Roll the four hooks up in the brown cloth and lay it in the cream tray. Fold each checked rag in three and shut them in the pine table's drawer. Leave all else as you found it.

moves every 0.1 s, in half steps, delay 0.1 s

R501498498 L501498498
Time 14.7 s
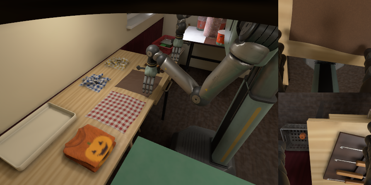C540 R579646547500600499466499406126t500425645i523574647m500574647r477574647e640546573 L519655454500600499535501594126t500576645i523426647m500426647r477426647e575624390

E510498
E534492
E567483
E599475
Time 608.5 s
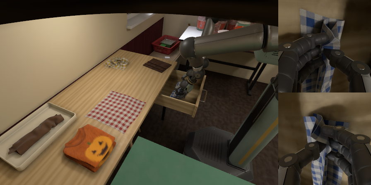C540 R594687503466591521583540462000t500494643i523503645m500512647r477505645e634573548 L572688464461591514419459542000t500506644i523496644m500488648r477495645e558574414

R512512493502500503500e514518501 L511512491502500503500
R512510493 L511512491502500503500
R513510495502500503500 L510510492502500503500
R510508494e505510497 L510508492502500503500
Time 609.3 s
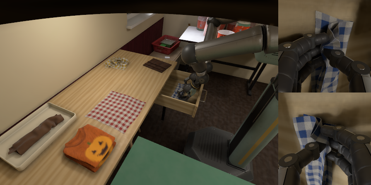C540 R598692501461589523581545463000t500494643i523503645m500512647r477505645e639579548 L576692462457589516421454541000t500506644i523496644m500488648r477495645e561580413

L501500497501500502500
hold
hold
R498498497 L496498493
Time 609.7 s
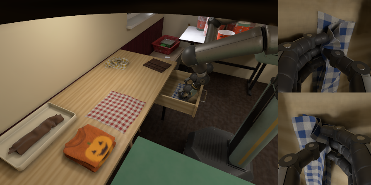C540 R599692501461589524581546463000t500494643i523503645m500512647r477505645e640580548 L577693462456588516422453541000t500506644i523496644m500488648r477495645e562581412

R495498491499500498500 L494498490499498498500
R494500490 L493498488
R497500490499500498500 L494498490499500498500
R499498494498500497500t500504498i500501500m500493498r500499500 L498498492498500497500t500495498i500498501m500507498r500501500
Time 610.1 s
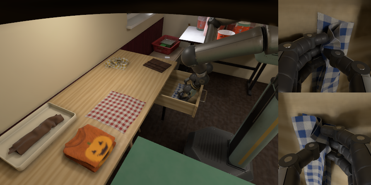C540 R598692499462589523581545463000t500494643i523503645m500512647r477505645e639581547 L576693460457589516421454541000t500506644i523496644m500488648r477495645e561581411

R503498496497500495500t500499500i500504501m500496499r500502501 L502498495496500493500t500501500i500496502m500504499r500498501
R506498499497500495500t500492501i500510501m500501499r500508501 L503498496496500493500t500508501i500491502m500499499r500492501
R507500496496500493500t500494502i500506502m500498499r500505501 L505500497498500492500t500505501i500496502m500502499r500496501
R506500494496500493500t500491501i500507501m500502499r500508500 L507500496498500492500t500508501i500494501m500498499r500494501
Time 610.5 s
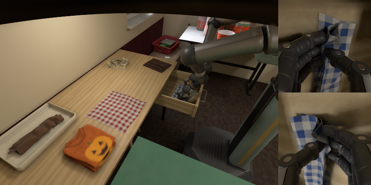C540 R598692499464591522583541462002t500492644i523507645m500511647r477507646e640582547 L576693459460591514419458542001t500508644i523493646m500489647r477492646e560580410

R506498494496500493500t500496501i500502501m500501500r500503500 L509498495496500493500t500503500i500499500m500499499r500498500
R509498495496502493500t500494500i500505500m500505500r500505500 L509498495496498493500t500505500i500495500m500496500r500496500
R509498495498502492500t500498500i500502500m500502500r500501500 L511500496496498493500t500501500i500499500m500499500r500499500
R510500492497500490500t500496500i500505500m500505500r500504500 L510500494496500493500t500504500i500495500m500496500r500496500
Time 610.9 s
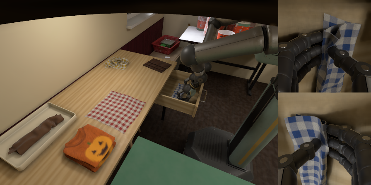C540 R600692498470593519585536461010t500485645i523512647m500513646r477513646e641582547 L578693459465593511417464542008t500514645i523488646m500488646r477488647e559579409

R510500492495500491500t500499500i500502500m500502500r500503501 L510498494497500490500t500502500i500498500m500498500r500498500
R510498494496500493500t500495500i500505500m500505500r500507501 L510498494497500490500t500505500i500495500m500495500r500495500
R510498494498500492500t500498500i500502500m500502500r500506501 L510498494496500493500t500501500i500499500m500498500r500499500
R510500492495500491500t500495500i500505500m500504500r500510501 L510498494496500493500t500504500i500496500m500496500r500496500
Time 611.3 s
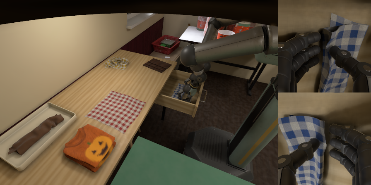C540 R602692497476596516587528460018t500482645i523517647m500517646r477515646e641582547 L580693458472596508414471543016t500518645i523484646m500484646r477484647e559579408

R509500495496500493500t500494500i500505500m500505500r500512501 L509500495496500493500t500506500i500494500m500494500r500494500
R505500497499500494500t500495500r500512501 L505500497497500495500
Rr500511501 Lt500505500r500495500
Rr500510502 Lr500495500
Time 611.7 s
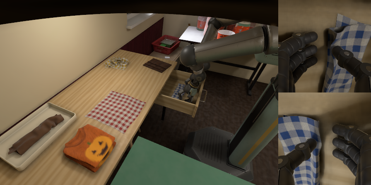C540 R604692496481597514588523459027t500477645i523522647m500521646r477521645e641582547 L582693457476597506413476543025t500522645i523479646m500479646r477481646e558579408

Rr500509502 Lm500499500r500495501
hold
Rr500509503 Lr500496501
R502498499t500499500i500501500m500502500r500510503 L501496497t500501500i500499500m500499500r500494501
R502490499499500498500 L499488498499500498500
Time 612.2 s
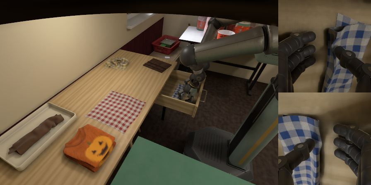C540 R604692496481597514588523459030t500475645i523523647m500523646r477524646e640582547 L582693457476597506413476543030t500525645i523477647m500477646r477477646e558579408

R500484500498500497500t500498500i500502500m500502500r500510502 L497480499498500497500t500502500i500498500m500498500r500494501
R497478502500500496500i500502500r500505501 L497476499497500495500r500499500
R496470500500500496500t500497500i500503500m500502500r500497499 L496470500t500503500i500497500m500497500
R493462499498500497500r500494499 L494462501498498497500t500502500
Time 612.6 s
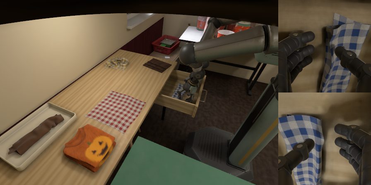C540 R603688496484598513589520459033t500474645i523524647m500524646r477533648e640581548 L581689457479598504413479544033t500526645i523476647m500476646r477472647e557577407

R489454501497502495500t500497500i500503500m500503500r500495499 L492454502497498495500t500503500i500497500m500497500r500499500
R486446503499502494500r500498499 L486446503497500495500r500499500
R480438504499500494500t500497500i500503500m500503500r500501499 L480440502497500495500t500503500i500497500m500497500r500498500e480454493
R476432502497500495500 L477434504497500495500i500498500e480450493
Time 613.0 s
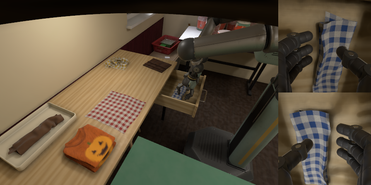C540 R601678497488599511589516458038t500471645i523527647m500527646r477528647e638576549 L578679458482598503412483543038t500529645i523473647m500473647r477472647e554571406

R475430505497502495500t500497500i500503500m500503500r500502500e472446504 L477430504496500493500t500503500i500497500m500497500r500498500e481450490
R477432504499500494500i500502500r500502500e463428502 L479430503496500493500i500498500
R477432504499500494500t500497500i500503500m500503500r500503500e461416499 L477432504497500495500t500503500i500497500m500497500r500497500
R477434504497500495500i500502500e469420497 L477436504497500495500m500498500e489442497
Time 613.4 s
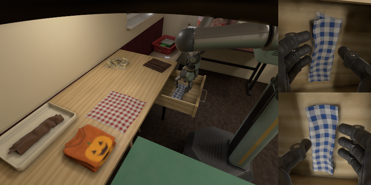C540 R595661498492599509590511457044t500468645i523530647m500530647r477530646e630559550 L572662459488599500411489544044t500532645i523470647m500470647r477470647e549557403

R480442504497500495500t500497500i500503500m500503500r500503500e479436495 L480444502497500495500t500503500i500498500m500498500r500497500e492438502
R483450502498500492500i500502500e481444495 L486450503497500495500i500498500m500498500e494454497
R489466501e485458494 L491466500e496472497
R496484500e495482498 L496486500e498492497
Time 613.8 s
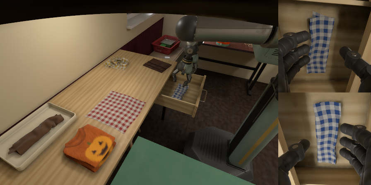C540 R591651499496600507590507457049t500466645i523533647m500533646r477533646e627547549 L569652460491600499410493544049t500534645i523468647m500468647r477468647e547547403

Re500498500
hold
hold
R503514494500500504500 L508514498504500503500
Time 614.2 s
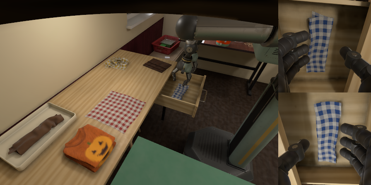C540 R591650499496600507590506457049t500466645i523533647m500533646r477533646e627546549 L569651460491600498410493544049t500534645i523467647m500467647r477467647e547547403

R505530488502500508500 L511530499506500506500
R507542484503500510500 L514542497507500508500
R506548483502500512500 L517548498508500510500
R507554480502500512500e493538488 L519556497508500510500
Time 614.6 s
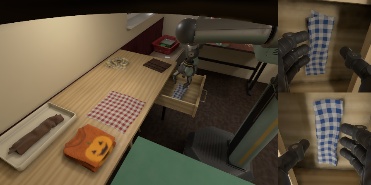C540 R592659496490599509589513457049t500466645i523533647m500533646r477533646e626553548 L571660460486599503411486543049t500534645i523467647m500467647r477467647e549553404

R509556479502500512500 L518558499508500510500
R509558479502500512500 L519560497508500510500
R507558480504500511500 L520558498508500510500e513540511
R508556482503498510500 L518554499507500508500e513536511
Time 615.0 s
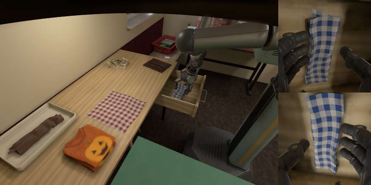C540 R593671493482598510588521457049t500466645i523533647m500533646r477533646e625560546 L574672460480598507412479543049t500534645i523467647m500467647r477467647e550561405

R508550486501498511500 L513550499507500508500
R508544489502500512500 L512548498508500510500
R505538493504500511500 L510540497508500510500
R505534493502500508500 L505534497506500506500
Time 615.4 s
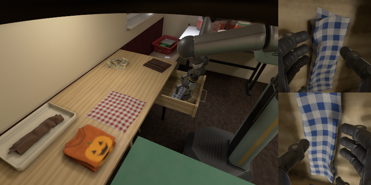C540 R594682490474596512586528458049t500466645i523533647m500533646r477533646e626569543 L577683460473596512414471541049t500534645i523467647m500467647r477467647e554569408

R504530495500500504500 L503530498
R502524499 L503524498502500503500
R502522499502500503500 L502520499
R503516498 L503518498501500502500
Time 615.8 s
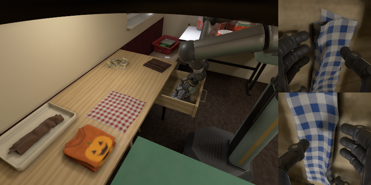C540 R594689490471595514585532459049t500466645i523533647m500533646r477533646e627575541 L577690460470594514415467541049t500534645i523467647m500467647r477467647e556575408

R503510498502500503500 L501512497501502502500
R499506498 L499504498
R496502500 L496500500501500502500
R490498503 L490498503
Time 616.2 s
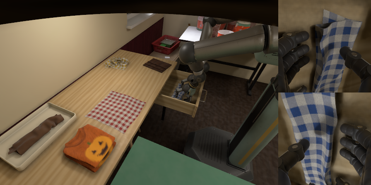C540 R594691490470594514585533459049t500466645i523533647m500533646r477533646e627576540 L577692460469594515415466541049t500534645i523467647m500467647r477467647e557576408

R489496504 L488498507
R487498505 L484498509
R486498508 L483498507
R483498507 L483498507
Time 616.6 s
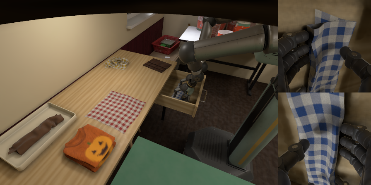C540 R591691491470594514585533459049t500466645i523533647m500533646r477533646e627575540 L574692461469594515415466541049t500534645i523467647m500467647r477467647e557575408

R483498507e492490498 L483498507
R487498505 L487498505
R490498506 L490498503
hold
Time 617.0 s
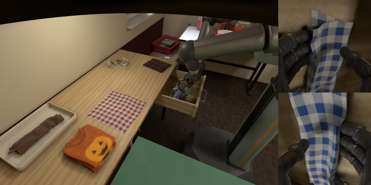C540 R588691493470594514585533459049t500466645i523533647m500533646r477533646e626574540 L571692463469594515415466541049t500534645i523467647m500467647r477467647e556574408

L498498501
hold
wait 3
R499500498
R495500496
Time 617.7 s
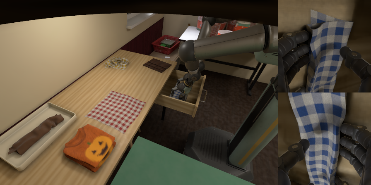C540 R587691493470594514585533459049t500466645i523533647m500533646r477533646e626574540 L570692463469594515415466541049t500534645i523467647m500467647r477467647e556574408

hold
hold
R502498499
Ri500499500m500499500 Lt500499500i500501500m500501500
R498498501501500502500r500499500 L500498500501500502500
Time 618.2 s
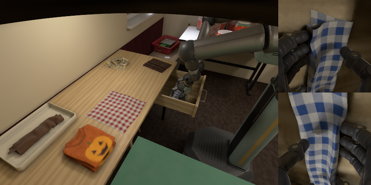C540 R587691493470594514585533459049t500466645i523533647m500533646r477533646e625574540 L570692463469594515415466541049t500534645i523467647m500467647r477467647e556574408

R495498503503500505500t500501500m500500501r500500501 L497498502503500505500r500501500
R491496505505500509500t500502500m500499500r500499500 L492498502505500509500i500501500m500501500e502508495
R489496504503500510500t500501500e506506503 L490498503505500509500
R487496505502500508500t500502500i500499500e509508504 L489498504504500507500t500498500
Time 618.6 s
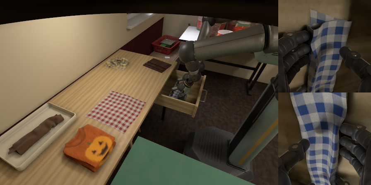C540 R584690494465592516583539460048t500467645i523532647m500532647r477532647e626574540 L568692464464592517417461540048t500534645i523468647m500468647r477468647e556575407

R486498508505500509500t500505499i500497500m500497500r500497500 L488496507505500509500t500494499i500503500m500503500r500503500
R486496508505500509500t500502500i500498500m500498500r500498500 L486496508505500509500t500499500i500501500m500501500r500501500
R485496506505498509500t500503500e506506503 L485498506505500509500t500495499i500503500m500503500r500503500e502508495
R483496507505500509500t500506499i500496499m500497499r500497499e508506502 L486498503505500509500t500500501e501510493
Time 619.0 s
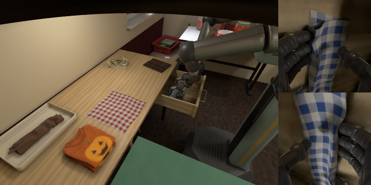C540 R581690495460590519581544461043t500469645i523530647m500530647r477530647e626575540 L565691466460589520420455539043t500531645i523470647m500470647r477469647e556575408

R486498508505500509500t500500501i500499500m500499500r500499500e502504499 L486498503505500509500t500500501i500501500m500501500r500501500
R487498505504500507500t500501500i500499500 L486496508504500507500t500499500i500501500m500501500r500501500
R487498505502500508500t500499500 L488498507504500507500t500499500
R485498506502500508500t500502500 L485498506504500507500i500501500m500501500r500502500
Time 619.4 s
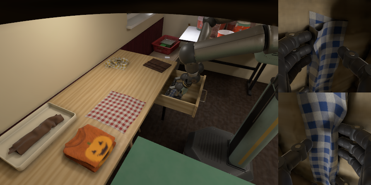C540 R578690497455587521578550462040t500471645i523529647m500529646r477529646e627576540 L562691467455586522422449537041t500530645i523471647m500471647r477471647e557576407

R486498508504500507500t500501500e502504499 L485498506504500507500r500501500e503506496
R486498508504500507500e504504500 L485496506504500507500t500498500i500501500e502508495
R488498507504500507500t500504499i500497500m500498500r500498500 L485498506502500508500t500499500r500501500
R485498506504500507500t500499500i500498500 L485498506503500505500t500498500
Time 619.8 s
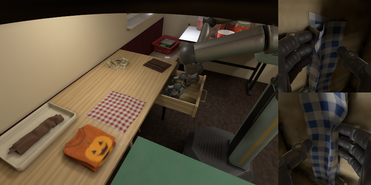C540 R574690499450584524575555463040t500472645i523529647m500529647r477529646e627576540 L558691469450583524425444536040t500529645i523472647m500472647r477472647e557577407

R485498506504500507500t500502500i500499500m500499500r500499500e500502500 L486498508503500505500t500499500
R487498505501500506500t500505499i500498500m500498500r500498500e505506502 L485498506504500507500
R488500507501500506500t500500501i500499500m500499500r500500501e505508502 L487500505504500507500t500496499i500502500m500502500r500502500e502506499
R488498507504498507500t500503500i500498500m500498500r500498500e502504499 L487498505504500507500t500499500e503508496
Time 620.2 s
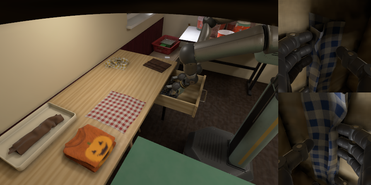C540 R570690501446580525572560465034t500475644i523527646m500527646r477527647e628577540 L554691471446580526428440535038t500528645i523472647m500472647r477473647e557577408

R489498504504498507500t500498500i500500501m500500501r500499500 L489498504504500507500t500498500i500501500m500501500
R490498503504500507500t500501500i500499500m500499500 L490498503504500507500t500495499i500503500m500502500r500503500
R492498502504500507500t500499500i500498500m500498500r500498500e498504497 L491498505504500507500t500499500i500501500m500501500r500501500
R495498503503500505500e502506499 L495498503t500501500i500502500m500502500r500501500
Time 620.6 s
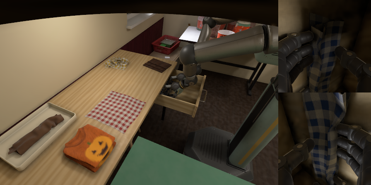C540 R568690502442577527570564467034t500475645i523526647m500527647r477527647e627577539 L552691472442577528431436533033t500525645i523474647m500474647r477475647e558578408

Ri500499500
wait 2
Lt500503500
R502498499499500498500
R503500496496500493500 L500498500496500493500
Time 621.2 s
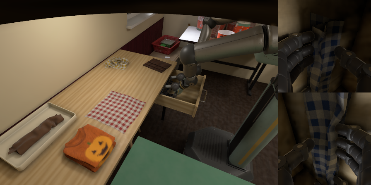C540 R568690502441576528569565467033t500475645i523525647m500525647r477525647e627578539 L552691472441576529432434533032t500525645i523476647m500475646r477475647e558578408

R505500497494500490500 L502498499493500488500
R505500497493500488500 L502498499492500486500t500502501
R507500496494500485500 L502498499493500483500
R507502496494500485500 L503498496493500483500
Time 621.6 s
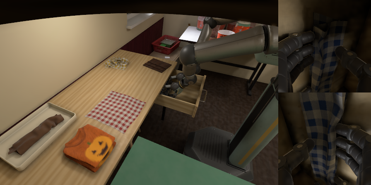C540 R569690502448582524574558465033t500474645i523525647m500525647r477525647e630579541 L553691472447581526427441535034t500527645i523476647m500475646r477475647e557577407

R507500496492500486500 L504498495491500484500
R507500496491500484500 L507498496491500484500t500501500
R510500497494500485500 L510500494492498486500
R511500496496500489500 L512500493493498488500t500499499
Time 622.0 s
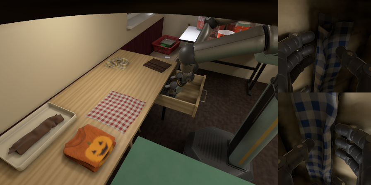C540 R570690501457588519580547462033t500474645i523525647m500525647r477525647e631579542 L554692471457588521421452538035t500528646i523476647m500475646r477475647e556577406

R512500493495502491500 L512500493496500489500
R514500492495502491500 L512498493497500490500
R514500492497500490500 L516500491495500491500
R514498492498500492500 L516500491495500491500
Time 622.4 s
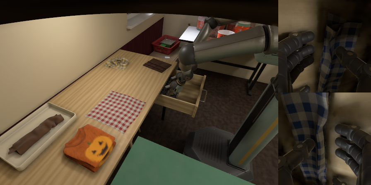C540 R573691500464592516583539460033t500474645i523525647m500525647r477525647e631579542 L557692470464591518417460539034t500526645i523476647m500475646r477475647e556576405

R514500492496500493500 L514500492496500493500
R514500492495500491500 L514500492496500493500
R512498493495500491500 L515500494497500490500
R510498494496500493500 L510500494495500491500
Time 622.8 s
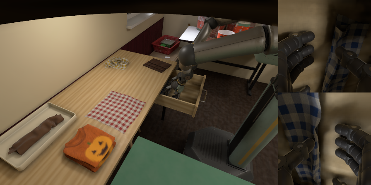C540 R576691499469594514585534459033t500474645i523525647m500525647r477525647e632580542 L560692468469594515415465540033t500526645i523476647m500475646r477475647e556577405

R509500495498500492500 L509500495496502493500
hold
R502498499499500498500 L501498497499500498500
R502498499
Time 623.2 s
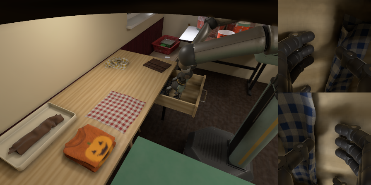C540 R577691498474596512586529458033t500474645i523525647m500525647r477525647e631580542 L561693468473596513414470542033t500526645i523476647m500475646r477475647e556576404

L502498499
R501496497 L502496499
R503488496503500498500 L503488498498500501500
R504480495506500499500 L505480497495500503500
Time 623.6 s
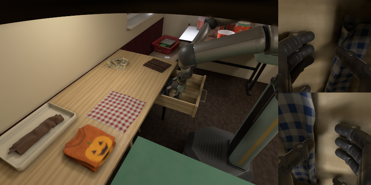C540 R578691498475596512586528458033t500474645i523525647m500525647r477525647e631579542 L561692467474596512414471542033t500526645i523476647m500475646r477475647e556576404

R507474496506500499500 L510474497495500503500
R509470495505500497500 L509470495495500503500
R506462494500500496500 L504462495497500499500e491474505
R504454491495500496500 L503452494500500496500
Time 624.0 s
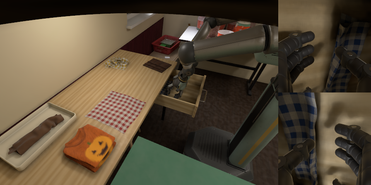C540 R579685497476596515587528459033t500474645i523525647m500525647r477525647e630578541 L563686467472596509414471543033t500526645i523476647m500475646r477475647e555574406

R502446492495500496500 L501442490501500493500
R501442490494500497500 L503436489501500493500
R500436488494500497500 L499432487501498493500
R498432488493502495500t500498500i500502500m500502500r500502500 L497430486500500491500t500502500i500498500m500499500r500498500
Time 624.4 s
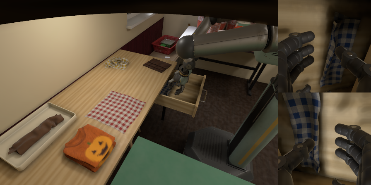C540 R579673495478597511588524458033t500474645i523525647m500525647r477525647e630573544 L563674465477597510413475543033t500526645i523476647m500475646r477475647e551567403

R488424486494506494500e478456501 L488420486498504492500
R480420484495508491500t500497500e464440493 L480418484496508493500t500502500i500497500m500498500
R469422481495508491500t500497500i500502500m500502500r500502500e454426482 L471424481493508492500t500502500m500497500r500498500
R463436479496508493500e451422474 L463438479493508492500t500502500i500498500r500498500
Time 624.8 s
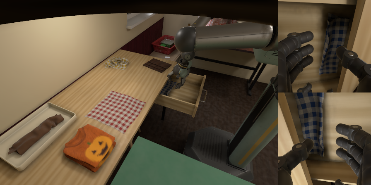C540 R576657492484598507587518454036t500472645i523526647m500527647r477526647e625563545 L560657462483598509413481546036t500528645i523473647m500474647r477474647e547556396

R461456478496508493500t500497500i500502500m500502500r500502500e455436468 L458458478496508493500t500502500i500498500m500498500r500498500
R461476478496508493500t500498500e463460466 L454476475496508493500t500502500i500498500m500498500r500498500
R458484478496508493500t500498500i500502500m500502500r500502500e466480464 L446484473494508494500t500502500i500498500r500498500
R455484477497508495500e466492459 L438486470495508496500t500502500m500498500r500498500
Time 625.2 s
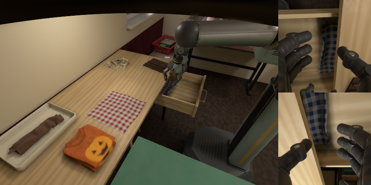C540 R567649488489599505585512448041t500470645i523528647m500528647r477528647e616549538 L550649457489599506415488552041t500530645i523471647m500471647r477471647e544548389

R455488477497506495500t500498500i500502500m500502500r500502500e468494458 L435488470497506495500t500502500i500498500
R454488475497506495500e469498456 L430486468497506495500t500502500m500498500r500498500
R454490475497508495500t500498500i500502500m500502500r500502500 L431490467497506495500t500502500i500498500
R455490477495508496500t500498500 L432492469495508496500t500502500m500498500r500498500
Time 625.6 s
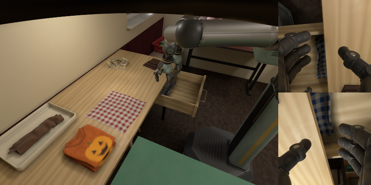C540 R557647482494600503582506443044t500468645i523530647m500530647r477530647e609548530 L535646450494600504418493556044t500532645i523470647m500470647r477470647e543545382

R456492479495506496500t500498500i500502500m500502500r500502500 L434492472495508496500
R463492482497506495500t500498500e476492452 L444492476497506495500t500502500i500498500m500498500r500498500
R468492483497508495500t500498500i500502500m500502500r500502500e475482450 L451492477497506495500
R474492487498506497500e483476457 L463492482495506496500
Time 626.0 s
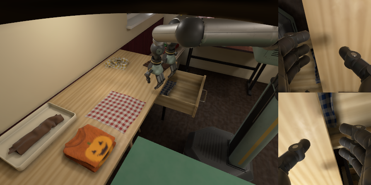C540 R548645478499600500579501439047t500467645i523532647m500532647r477532647e603547520 L521645444498600502421498561048t500533645i523468647m500468647r477468647e543543379

R487496493499504498500 L481494490496504497500
hold
hold
hold
